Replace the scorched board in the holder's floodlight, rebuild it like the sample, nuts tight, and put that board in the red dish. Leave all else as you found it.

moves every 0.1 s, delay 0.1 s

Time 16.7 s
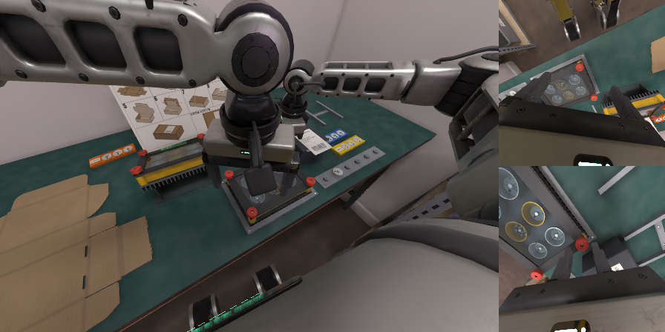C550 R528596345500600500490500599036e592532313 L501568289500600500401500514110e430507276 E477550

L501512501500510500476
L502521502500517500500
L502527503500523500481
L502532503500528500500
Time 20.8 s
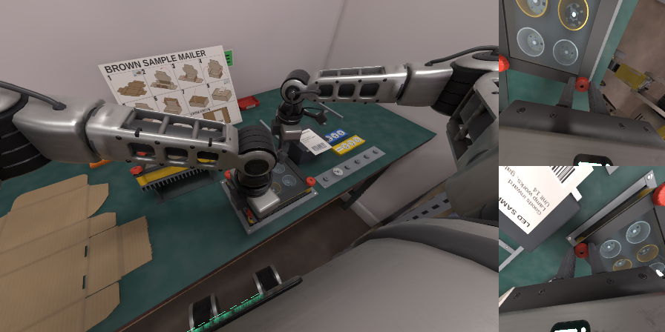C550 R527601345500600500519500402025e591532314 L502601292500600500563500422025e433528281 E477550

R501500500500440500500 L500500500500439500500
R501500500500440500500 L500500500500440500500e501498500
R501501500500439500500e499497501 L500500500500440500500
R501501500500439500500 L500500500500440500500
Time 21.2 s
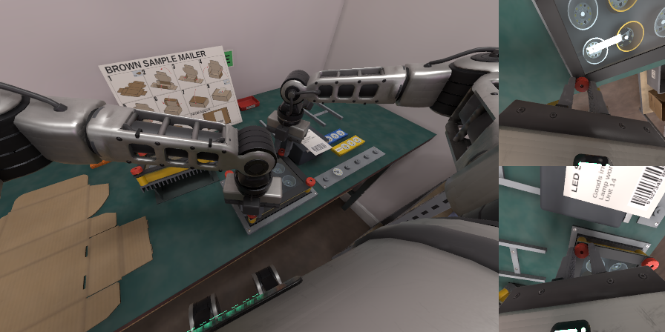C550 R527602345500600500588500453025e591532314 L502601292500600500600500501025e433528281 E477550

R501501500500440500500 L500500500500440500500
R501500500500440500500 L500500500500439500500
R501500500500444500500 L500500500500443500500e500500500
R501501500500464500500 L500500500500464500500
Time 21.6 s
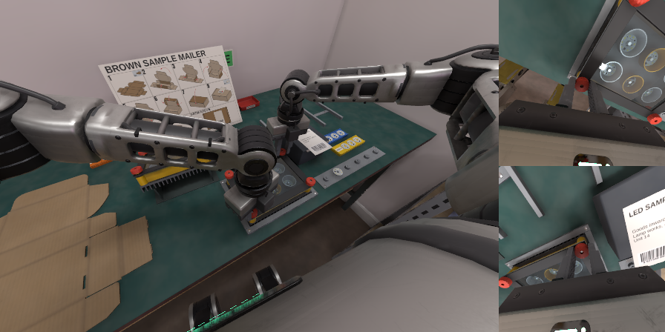C550 R527602345500600500592500540025e591531314 L502601291500600500562500578025e433528281 E477550

L500500500500487500500
R500501500500498500500
hold
R500501500500504500511 L500500500500504500511
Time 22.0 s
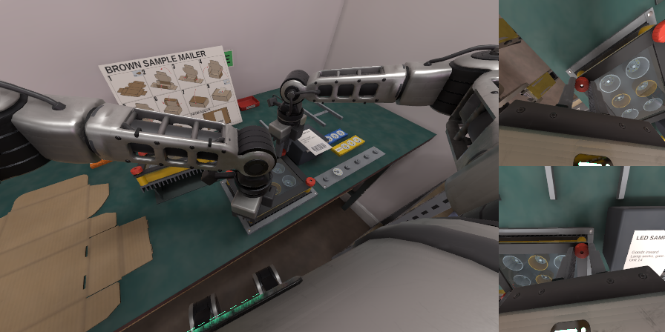C550 R527602345500600500574500567025e591532314 L502601292500600500534500594025e433528281 E477550

R500501500500525500500 L500500500500525500500
R500500501500548500500 L500500500500548500500e500499500
R500499501500559500500 L500500500500559500500
R500499500500561500500e501497500 L500500500500560500500
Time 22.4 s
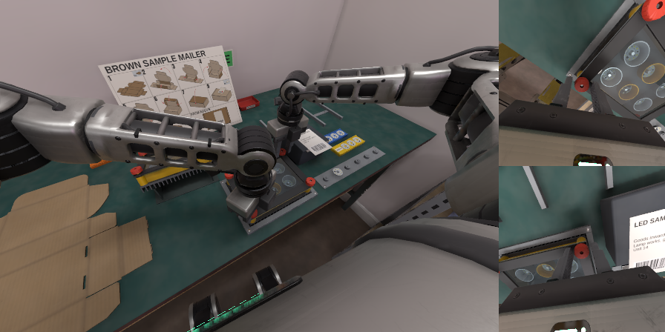C550 R528602345500600499593500537036e590532314 L502601291500600500565500576036e433528281 E477550

R500500500500561500500 L500501500500560500500
R499500500501560500500 L500500500500561500500e500499500
R500500500500560500500 L500500500500561500500
R500500500500561500500 L500500500500560500500
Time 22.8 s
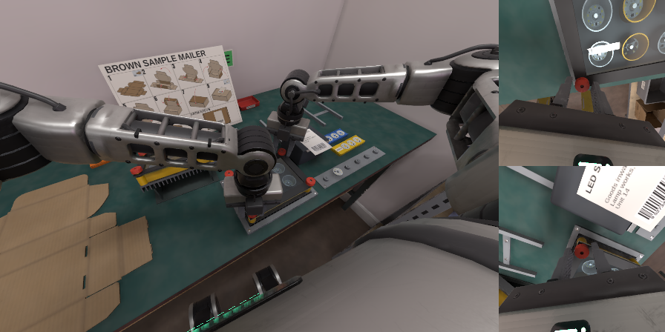C550 R527602345500600500587500450036e591531314 L502601291500600500600500496036e433528281 E477550

R500500500500561500500 L500500500500560500500e500500500
R500500500500560500500 L500500500500561500500
R500500500500560500500 L500500500500561500500
R500500500500561500500e500499500 L500500500500561500500e502498500
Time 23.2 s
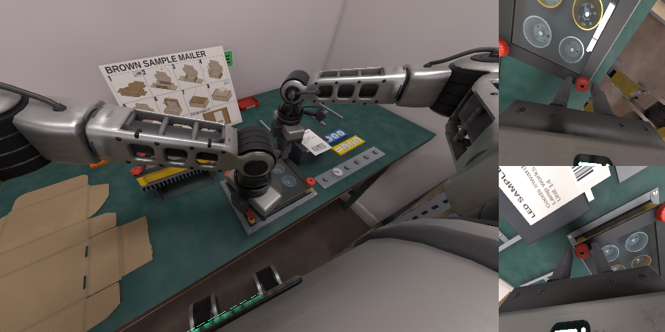C550 R527602346500600500515500401036e591532314 L502602291500600500559500420036e433528281 E477550

R500500500500561500500 L500500501500560500500
R500500500500560500500 L500500500500560500500
R500500500500560500500 L500500500500561500500
R500500500500561500500 L500500500501561500500e500499500
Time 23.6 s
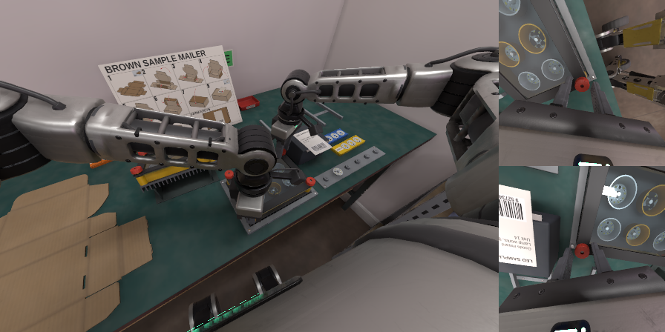C550 R527602346500600500432500427036e591532314 L502601292500600500474500403036e433528281 E477550

R500500500500561500500 L500500500501560500500
R500500500500560500500e499497501 L500500500500560500500
R500500500500560499500 L500500500500561500500e501498500
R500500500500561500500 L500500500500561500500
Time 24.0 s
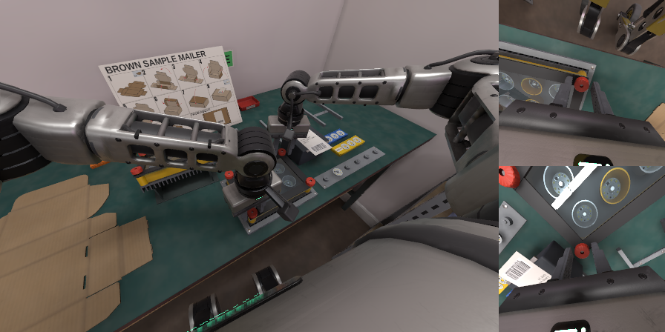C550 R528602346500600500400500508036e591532314 L502601291500600500408500460036e433528281 E477550

R500500500500561500500 L500500500500561500500
R500500500500561500500 L500500500500560500500
R500500500500560500500 L500500500500560500500e500498500
R500500500500556500500 L500500500500556500500
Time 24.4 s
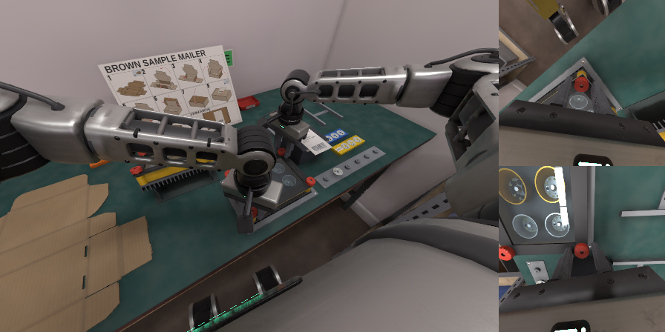C550 R527601346500600500444500583036e591533314 L502601292500600500412500547036e433528281 E477550

R500500500500536500500 L500500500500536500500
R500500500500509500483 L500500500500509500483
R500500500500477500500 L500500500500477500500
R500500500500453500500 L500500501500453500500e501497500
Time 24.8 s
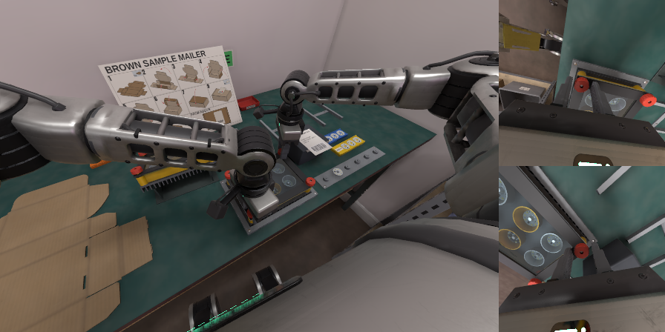C550 R528602345500600500493500600025e591533314 L502601291500600500447500585025e433528281 E477550

R500500500500442500500 L500500501500442500500
R500500500500439500500e501495500 L500500501500440500500
R500500500500439500500 L500500501500439500500
R500500500500440500500 L500500501500439500500
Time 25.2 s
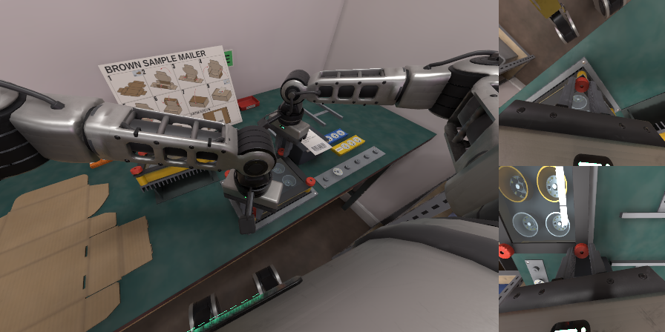C550 R527601346500600500425500566025e591533314 L502601291500600500403500523025e433528281 E477550

R500500500500440500500 L500500501500439500500e500499500
R500500500500439500500 L500500501500439500500
R500500500500439500500 L499500501500440500500
R501500500500440500500 L499500500500440500500e500499500
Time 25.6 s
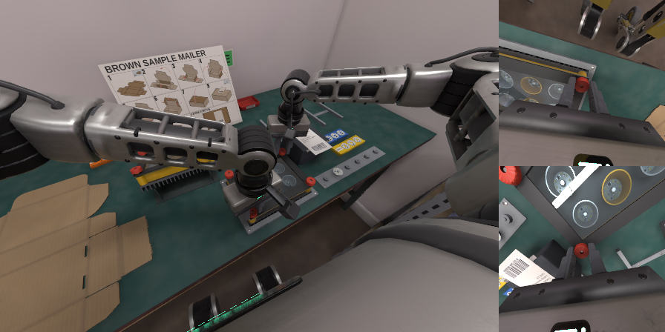C550 R527601346500600500402500482025e591532314 L502601291500600500422500438025e433528281 E477550

R501500500500440500500 L499500500500439500500
R501500500500440500500 L499500500500439500500
R501500500500440500500 L499500500500440500500e501498500
R501500500500439500500e501496500 L499500500500440500500
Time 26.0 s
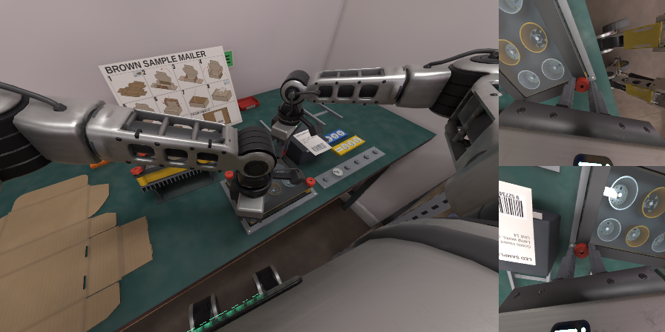C550 R527602346500600500452500412025e591533314 L502602292500600500499500400025e433528281 E477550

R501500500500439500500 L499500500500440500500
R501500500500440500500 L499500500499439500500
R501500500500440500500 L499500500499439500500
R501500500500440500500 L499500500499440500500e500499500
